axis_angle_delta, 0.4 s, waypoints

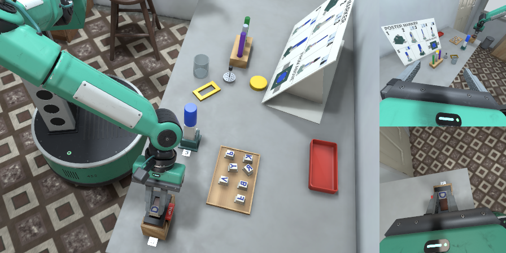R 325 -777 118, -17 -47 -87, -94 34 0, 20. L 550 97 365, 22 -87 -45, -97 -23 -4, 110. Base. Camera 361 -1108 931, 7 56 -83, 99 -11 1

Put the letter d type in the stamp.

right position: 0.0 -0.1 -1.0; gripper: 0.9
left position: 0.0 0.0 0.0; rotation: 0.03 -1.00 0.03 0.1
base: 0.0 0.0 0.0
